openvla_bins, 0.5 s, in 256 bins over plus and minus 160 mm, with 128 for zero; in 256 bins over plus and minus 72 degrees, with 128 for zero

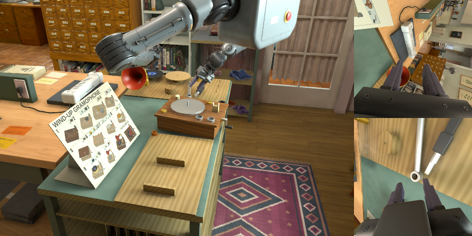R 105 -184 1776, -54 62 58, 84 35 41, 43. L -242 -258 1402, -65 12 75, -30 -95 -10, 43. Base. Camera 798, -1 -87 -49

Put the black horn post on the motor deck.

139 120 171 127 189 118 117 128 128 128 128 128 128 116 128 128 128
